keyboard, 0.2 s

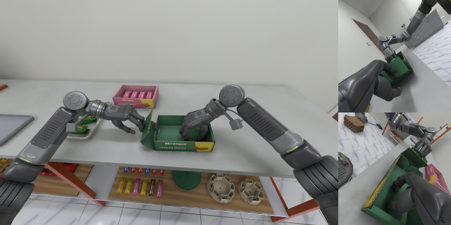R 90 423 325, -1 100 1, -100 -1 -1, 32, tips 15 23 124, 23 69 125, 6 70 125, -10 40 66, -21 39 59. L -132 384 334, 50 87 -2, -86 50 3, 29, tips 15 -24 124, 23 -67 125, 7 -69 124, -10 -40 66, -22 -39 60. Base. Head 4 28. Camera 1221, -1 66 75, 100 1 0

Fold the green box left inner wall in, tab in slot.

R> index 1 1 0 L> d21 r17 w1 e2 z3
